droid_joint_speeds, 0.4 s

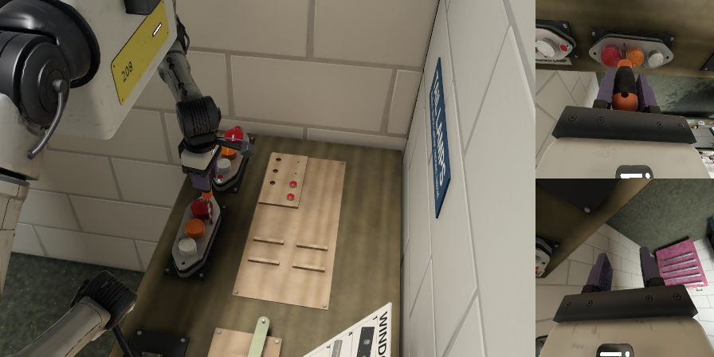R joints -1 55 -85 118 -148 55 101, -4 -207 116, -38 23 -90, -51 -86 0, 44. L joints -22 32 -51 133 1 -95 52, 106 136 194, -1 0 -100, -11 -99 0, 31. Torso joints 693. Camera 423 -656 1010, -15 70 -70, 98 20 -1

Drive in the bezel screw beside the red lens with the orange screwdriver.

[0.01, -0.01, 0.00, 0.00, 0.00, 0.01, 0.00, 0.53, -0.07, -0.04, 0.09, 0.03, -0.02, -0.02, 0.12, 0.99, 0.000]
